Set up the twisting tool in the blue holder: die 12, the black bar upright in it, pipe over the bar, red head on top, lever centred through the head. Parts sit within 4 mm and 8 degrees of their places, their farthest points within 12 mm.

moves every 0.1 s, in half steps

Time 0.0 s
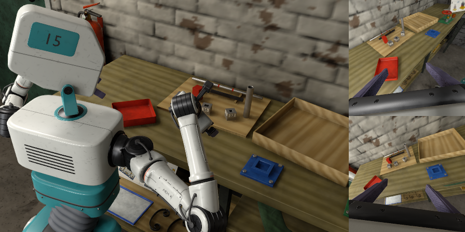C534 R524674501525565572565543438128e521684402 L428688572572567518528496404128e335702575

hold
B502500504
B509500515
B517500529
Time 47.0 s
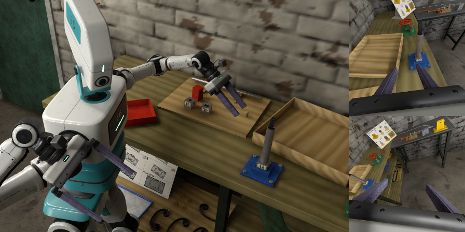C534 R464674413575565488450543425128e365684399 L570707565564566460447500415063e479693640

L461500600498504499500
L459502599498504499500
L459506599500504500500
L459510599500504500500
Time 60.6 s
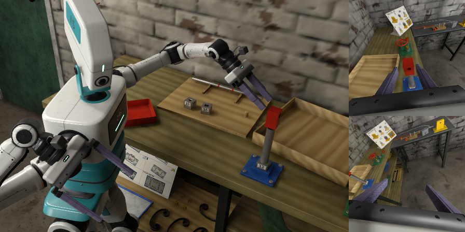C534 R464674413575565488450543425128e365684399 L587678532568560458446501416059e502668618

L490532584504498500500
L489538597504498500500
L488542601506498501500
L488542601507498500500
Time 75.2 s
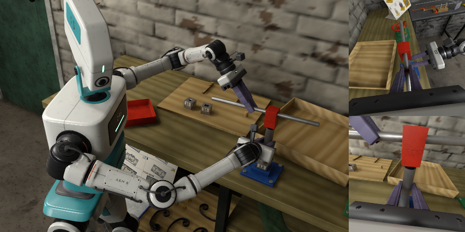C534 R594719528553537576582500443031e492706444 L577688536557574465446501416016e504675616

L501496498504500505500
L504494498506500506500
L506494494506500509500
L513494491
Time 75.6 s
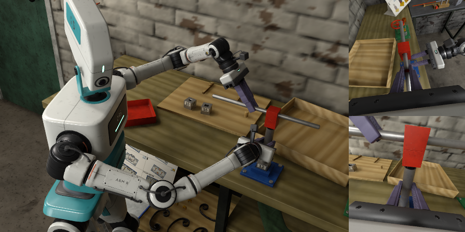C534 R594719528553537576582500443031e492706444 L577687535552579467446501416015e507672611

L520496487501500503500
L526498485
L528498482
L527500484
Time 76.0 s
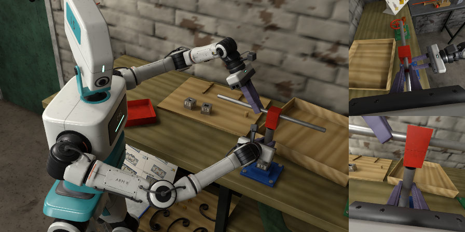C534 R594719528553538576582500443031e492706444 L582687532551580468446500416015e509671606

L524500484
L516500489
L511500493
hold
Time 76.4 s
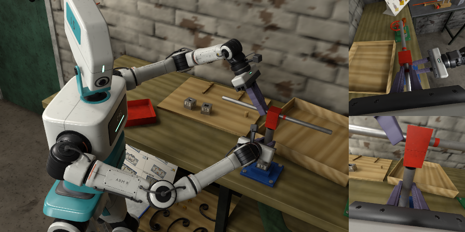C534 R594719528553537576582500443031e492706444 L586687530551580468446501416015e511670602

hold
hold
R500500500500500500530 L501500498500500500519
hold
hold
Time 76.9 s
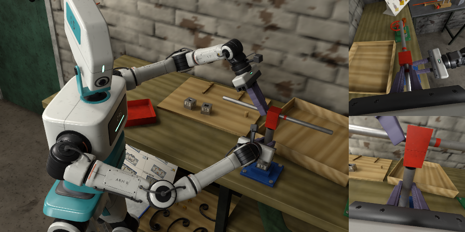C534 R594719528553538576582500443037e492706444 L587687529551580468446501416017e511670602

L500500500
hold
hold
R500500500
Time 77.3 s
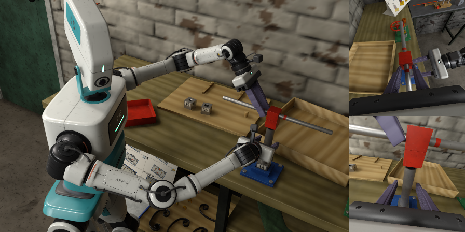C534 R594719528553537576582500443061e492706444 L587687529551580468446501416034e511670602

hold
hold
hold
R494498491 L500490500
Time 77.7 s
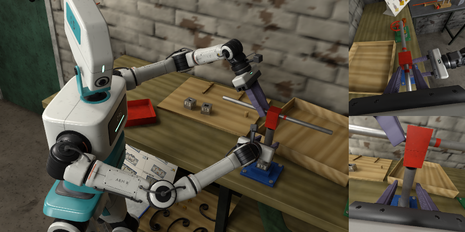C534 R594719528553537576582500443061e492706444 L587687529551580468446501416034e511670602

R487496480 L497480501500500500540
R476496463 L490460505500500500540
R466492453500500500529 L478446512501500498540
R460488444 L463434522501500498540
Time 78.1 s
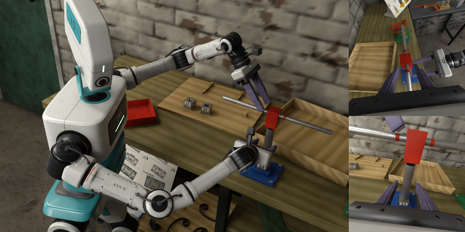C534 R589717521553538576582500443061e489709434 L584679531552579468446501416064e510666602

R459486441 L453432530500500500536
R461482442 L452436531
R464484449 L457444527
R472488461 L468458520
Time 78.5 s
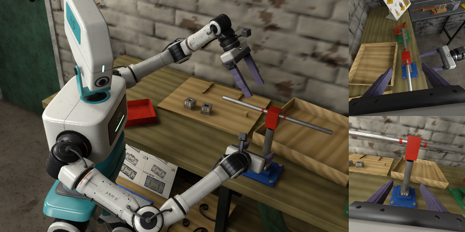C534 R580714508553538576582500443090e482711421 L574665537552579468446501416100e507660606

R483492475 L481474512
R492496490 L491490506
L498498503
hold
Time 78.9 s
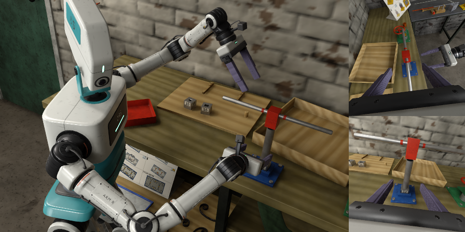C534 R578713505553538576582500443090e480711418 L572661539552579468446501416100e506659607

hold
hold
hold
hold
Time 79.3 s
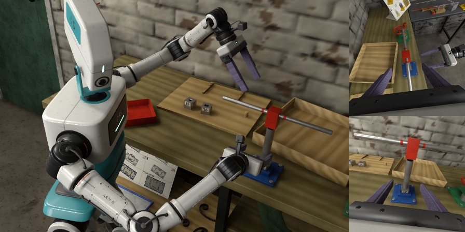C534 R578713505553538576582500443090e480711418 L572661539552579468446501416100e506659606

hold
hold
hold
hold
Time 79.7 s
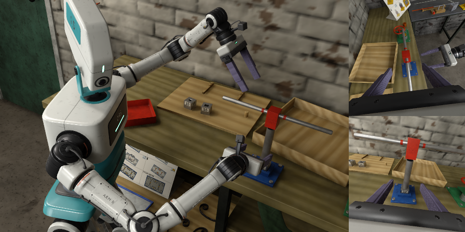C534 R578713505553538576582500443090e480711418 L572662539552579468446501416100e506659606

done
